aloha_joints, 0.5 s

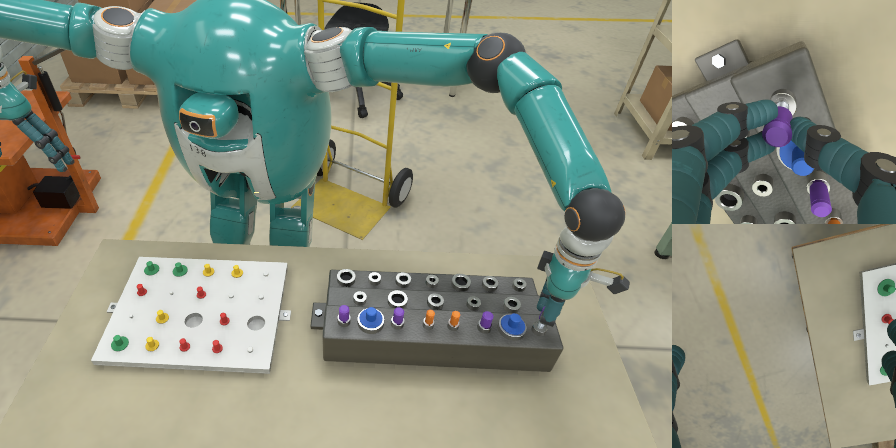R joints 95 93 -61 127 113 -95 -32, 340 -285 276, 0 0 -100, 0 100 0, 126, tips 0 -75 146, 12 74 147, -12 74 147. L joints 102 96 -122 60 -59 72 -41, 379 687 138, -5 2 -100, 96 -26 -6, 6, tips 0 11 145, 12 -12 146, -12 -12 146. Torso joints 469. Base. Camera 960 456 830, -71 -17 -69, -23 97 0
[1.774, 1.677, -2.127, 1.047, -1.024, 1.259, -0.712, 0.05, 0.000, 0.011, 0.145, 0.012, -0.012, 0.146, -0.012, -0.012, 0.146, 1.662, 1.632, -1.062, 2.224, 1.968, -1.657, -0.550, 1.00, 0.000, -0.075, 0.146, 0.012, 0.074, 0.147, -0.012, 0.074, 0.147, 0.469, 0.000, 0.000, 0.000]

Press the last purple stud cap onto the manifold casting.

[1.700, 1.649, -2.125, 1.043, -0.984, 1.191, -0.722, 0.00, 0.000, -0.005, 0.137, 0.012, 0.002, 0.140, -0.012, 0.000, 0.141, 1.663, 1.631, -1.062, 2.224, 1.968, -1.658, -0.550, 1.00, 0.000, -0.075, 0.146, 0.012, 0.074, 0.147, -0.012, 0.074, 0.147, 0.469, 0.000, 0.000, 0.000]
